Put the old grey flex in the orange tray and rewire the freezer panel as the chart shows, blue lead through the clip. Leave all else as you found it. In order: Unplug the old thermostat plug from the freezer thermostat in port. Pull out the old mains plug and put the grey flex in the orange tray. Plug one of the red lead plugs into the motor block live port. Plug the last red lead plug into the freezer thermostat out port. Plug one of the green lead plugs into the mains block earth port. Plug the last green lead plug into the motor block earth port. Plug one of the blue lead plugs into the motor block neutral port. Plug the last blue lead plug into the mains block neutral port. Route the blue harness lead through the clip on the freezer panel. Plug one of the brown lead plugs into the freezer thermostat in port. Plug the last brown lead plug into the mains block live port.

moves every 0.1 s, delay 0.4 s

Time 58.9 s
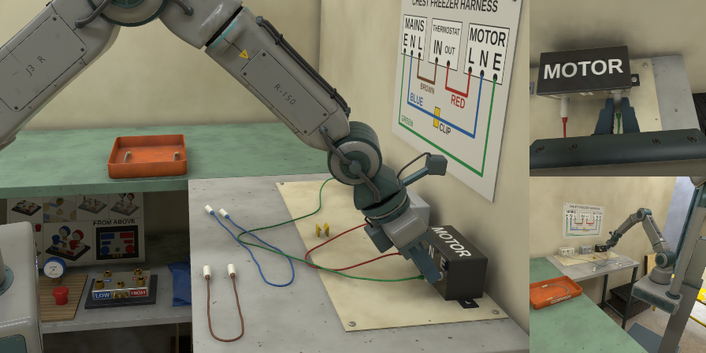C518 R564600433555583508515500401011e463496425

R496491500500499501500
R490482499500497501500
R483470499500492500500
R478466500500486499492
R476477508500482500500
R473487517500480501500
R470495527501480501500
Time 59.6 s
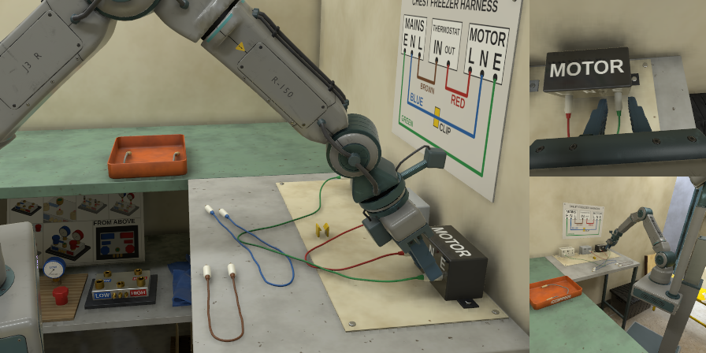C518 R560593433554584511520500402031e458492422

R469499530501480501500
R468501531500480500500
R468501532500480500500e492496489
R468501532500480500500
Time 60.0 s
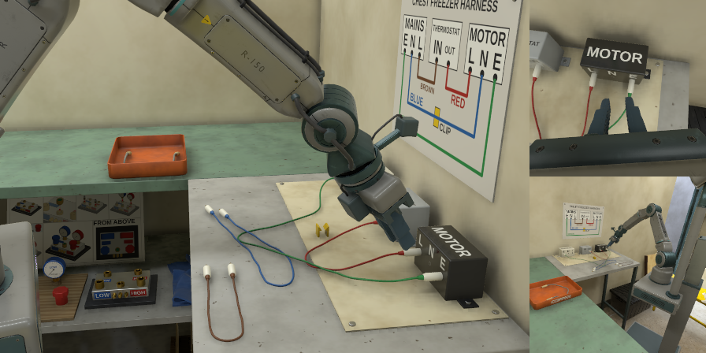C518 R549586439549584525545500411022e451486411

R469502532501480501500
R469502532501480501500
R469501532500480501500
R469501532500480500500
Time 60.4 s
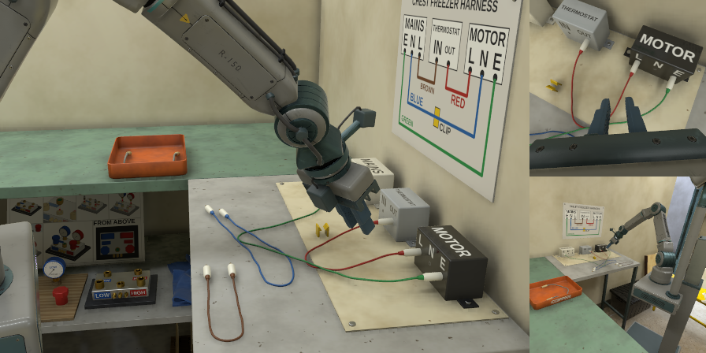C518 R536586452541583537569499427022e447484405

R468501532500480500500
R469501531500481501500
R468501532500480501500
R469501532501480500500
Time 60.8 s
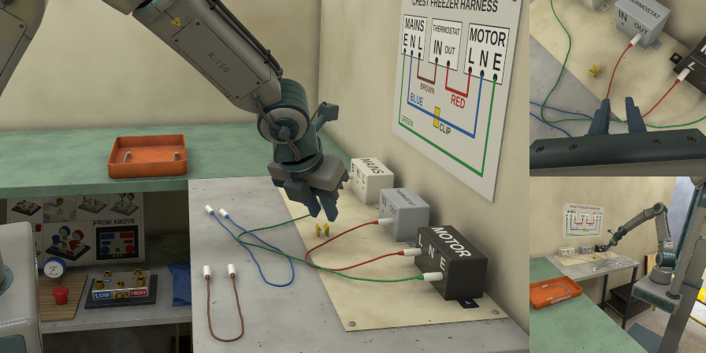C518 R523587465528584547586500450022e446484402

R469501531501480500500
R468500531500481501500
R468500533500481501500
R468501533500480500500
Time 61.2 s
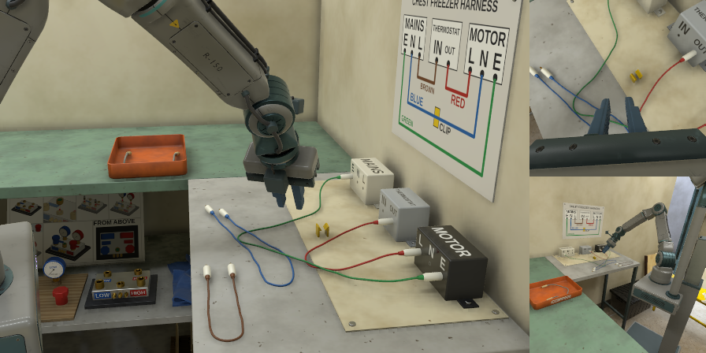C518 R510587478514583553597500476022e448485402

R469501531500480500500
R470502531500480500500
R471504530500480500500
R477512525500481501500
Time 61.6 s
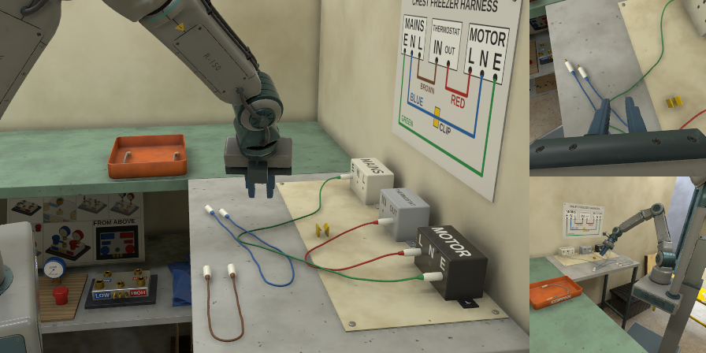C518 R496587491498583555600500504022e451487404

R483518519500483501500
R491520512500487500500
R496517506500491500500
R498510502500495500500
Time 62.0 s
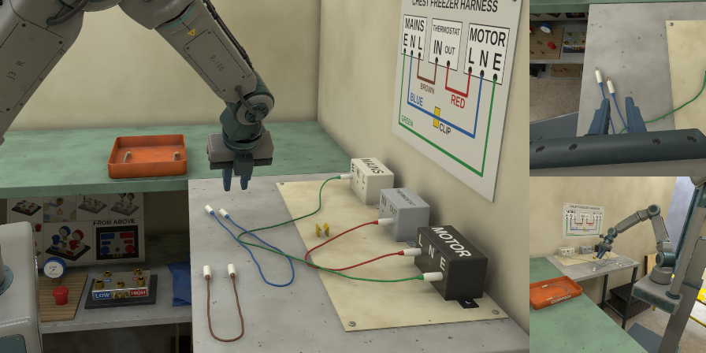C518 R484589502483584552595500531022e456491410

hold
hold
hold
R500505503
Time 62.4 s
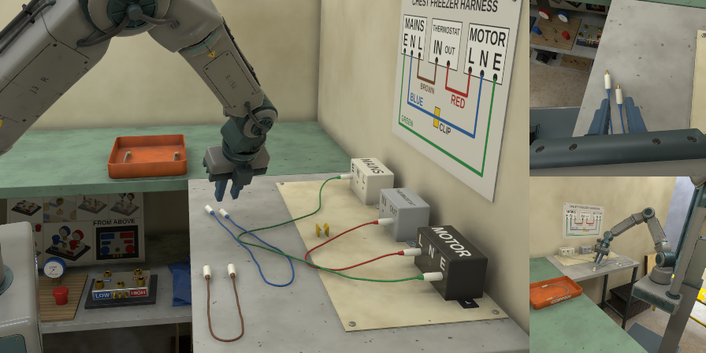C518 R482596506475583549589500545022e463497413

R499511505
R498516508
R498519508
R498517506
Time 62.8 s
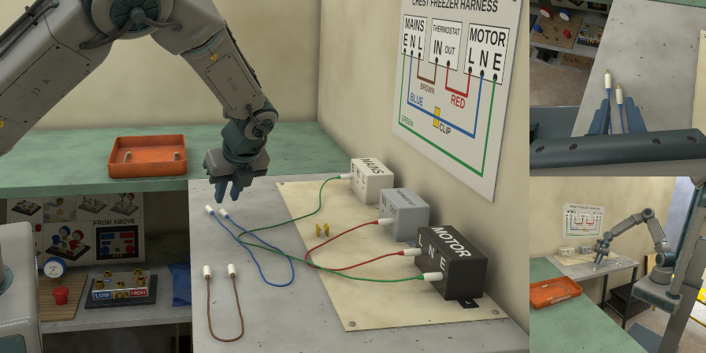C518 R482597506475584549589500545022e463497413

R499513503
R499507500
hold
hold
